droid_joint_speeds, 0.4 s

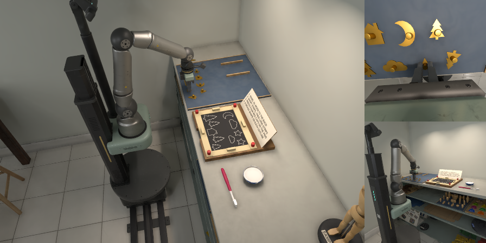R joints -6 5 12 123 -1 53 19, 400 114 25, 0 0 -100, 0 -100 0, 11. Torso joints 280. Base. Camera 232 -1123 1010, 6 70 -71, 98 -16 -8

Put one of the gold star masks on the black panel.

[0.04, -0.07, -0.03, -0.09, 0.02, 0.17, -0.09, 1.00, 0.000, 0.000, 0.000, 0.000]
